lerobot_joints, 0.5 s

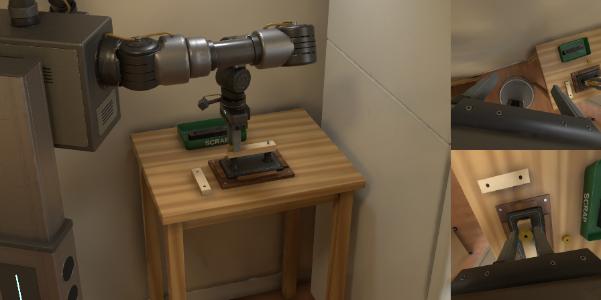R joints 92 64 -113 122 -71 -11 -154, 387 -406 900, 0 0 -100, 86 52 0, 35. L joints 162 -9 -117 136 -31 15 -130, 336 19 1171, 34 0 -94, 1 -100 0, 110. Torso joints 786. Base. Camera -1361 -798 1930, 84 20 -51, 23 -97 -1
{"right_j1.pos": 91.8, "right_j2.pos": 63.7, "right_j3.pos": -113.3, "right_j4.pos": 122.3, "right_j5.pos": -71.1, "right_j6.pos": -11.1, "right_j7.pos": -154.4, "right_grip.pos": 32, "left_j1.pos": 161.9, "left_j2.pos": -8.8, "left_j3.pos": -117.2, "left_j4.pos": 135.6, "left_j5.pos": -30.9, "left_j6.pos": 15.4, "left_j7.pos": -129.9, "left_grip.pos": 100, "t1.pos": 785.5, "forward.pos": 0.0, "left.pos": 0.0, "turn_left.pos": 0.0}

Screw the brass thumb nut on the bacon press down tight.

{"right_j1.pos": 90.0, "right_j2.pos": 63.7, "right_j3.pos": -110.8, "right_j4.pos": 121.9, "right_j5.pos": -72.5, "right_j6.pos": -11.0, "right_j7.pos": -120.5, "right_grip.pos": 18, "left_j1.pos": 161.9, "left_j2.pos": -8.8, "left_j3.pos": -117.2, "left_j4.pos": 135.6, "left_j5.pos": -30.9, "left_j6.pos": 15.4, "left_j7.pos": -129.9, "left_grip.pos": 100, "t1.pos": 785.6, "forward.pos": 0.0, "left.pos": 0.0, "turn_left.pos": 0.0}
